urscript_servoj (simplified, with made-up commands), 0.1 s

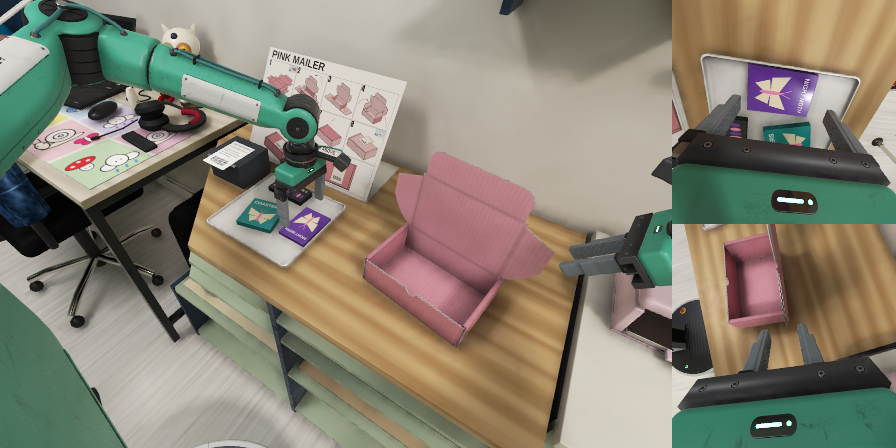R joints 79 48 -73 78 115 -77 -60, 690 -243 183, 2 63 -78, 100 -5 -1, 36. L joints 101 43 -117 98 99 -72 -34, 593 246 69, -5 -1 -100, -99 -9 6, 110. Torso joints 532. Base. Camera 201 -178 575, 55 46 -70, 65 -76 1
right: servoj([1.3820, 0.8310, -1.2736, 1.3579, 2.0028, -1.3467, -1.0485])
right: rq_move(171)
left: servoj([1.7696, 0.7508, -2.0395, 1.7094, 1.7236, -1.2504, -0.5932])
left: rq_move(0)
set_torso([0.532])
set_base([0.000, 0.000, 0.0000])

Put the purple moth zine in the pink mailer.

right: servoj([1.3819, 0.8331, -1.2737, 1.3618, 2.0022, -1.3454, -1.0466])
left: servoj([1.6922, 0.7153, -2.0372, 1.6217, 1.7402, -1.2400, -0.6471])
set_base([0.000, 0.000, 0.0004])
